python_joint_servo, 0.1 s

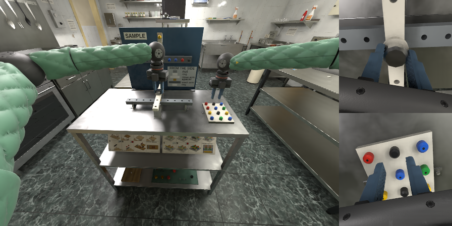R joints 122 47 -124 102 -72 77 -132, 787 -292 76, 0 0 -100, -3 -100 0, 32. L joints 104 34 -94 100 102 -92 -131, 771 69 125, -1 0 -100, -30 -95 0, 33. Torso joints 539. Camera 150 -1 432, 80 1 -61, 1 -100 0
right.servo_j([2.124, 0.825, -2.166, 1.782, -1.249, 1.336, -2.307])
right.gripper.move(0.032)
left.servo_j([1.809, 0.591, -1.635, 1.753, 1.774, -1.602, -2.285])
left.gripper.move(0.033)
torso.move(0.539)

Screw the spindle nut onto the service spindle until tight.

left.servo_j([1.812, 0.591, -1.638, 1.752, 1.775, -1.600, -2.249])
left.gripper.move(0.000)
